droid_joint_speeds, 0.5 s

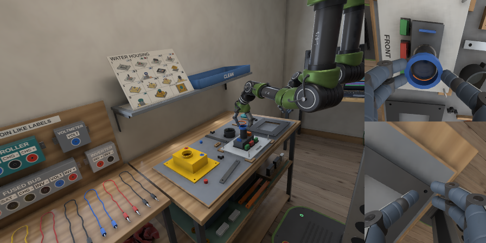R joints 41 -10 96 40 -81 94, 365 -379 105, 0 0 -100, -77 -64 0, 16, tips 0 -17 145, 12 16 147, -12 16 147. L joints -27 -7 101 -20 -59 -148, 445 70 150, -1 0 -100, 100 1 -1, 44, tips 0 29 145, 12 -32 147, -12 -31 147. Torso joints 827. Base. Camera -70 932 586, 74 -58 -35, -66 -74 -16

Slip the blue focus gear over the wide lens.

[0.00, 0.00, 0.00, 0.00, 0.00, 0.00, 0.87, 0.000, 0.000, 0.000, 0.000, 0.000, 0.000, 0.000, 0.000, 0.000, 0.00, 0.01, -0.07, -0.01, 0.06, 0.02, 0.77, 0.000, 0.000, 0.000, 0.000, 0.000, 0.000, 0.000, 0.000, 0.000, 0.000, 0.000, 0.000, 0.000]
